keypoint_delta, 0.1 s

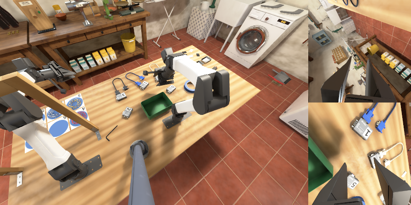R 11 519 494, -22 90 36, -27 -42 87, 66. L -544 494 520, 48 38 79, -68 73 7, 38. Camera 630, 0 85 52, 100 0 0

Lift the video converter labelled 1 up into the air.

R476503507531504496509507499 L502514503519483503511478496
